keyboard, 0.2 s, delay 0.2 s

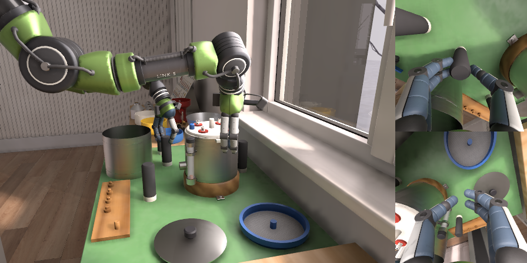R 80 251 692, -1 100 0, -22 0 -97, 12, tips 0 -15 145, 12 14 146, -12 14 146. L -122 346 1033, 0 100 0, 73 0 -68, 30, tips 0 23 145, 12 -23 146, -12 -24 146. Base. Camera 452, 0 29 96, 100 1 0

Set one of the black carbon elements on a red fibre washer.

L> d5 r41 s6 x15
